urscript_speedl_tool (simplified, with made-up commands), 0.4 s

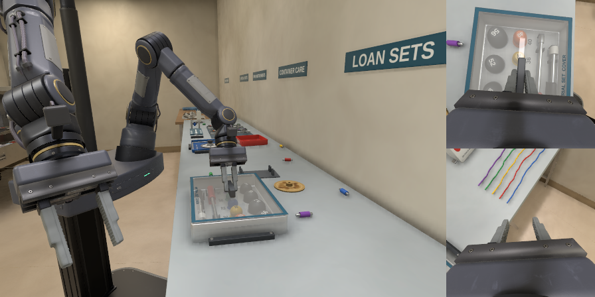R -174 194 293, 44 79 -44, -71 0 -70, 51. L 15 295 721, 7 84 -53, -99 0 -13, 16. Base. Camera 366, -1 24 97, 100 3 0

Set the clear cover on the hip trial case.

right: speedl(in_tool([0.000, 0.000, 0.000, 0.00, 0.00, 0.00]), a=5)
right: rq_move(137)
left: speedl(in_tool([-0.004, 0.001, 0.005, 0.01, 0.00, 0.01]), a=5)
left: rq_move(126)
set_base([0.000, 0.000, 0.000])
